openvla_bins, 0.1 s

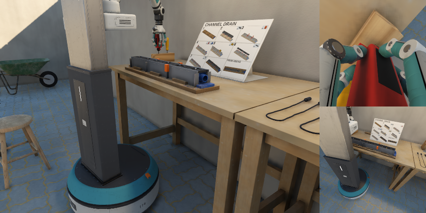R -8 -508 1725, -1 94 34, -25 -33 91, 39, tips 0 -26 146, 27 -9 146, 16 23 147, -18 23 145, -28 -8 146. Base. Camera 1100, -1 -94 -34

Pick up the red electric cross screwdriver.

128 125 127 128 128 128 39 128 128 128 128 128 128 128 128 128 128 128 128 128 128 128 128 128 128
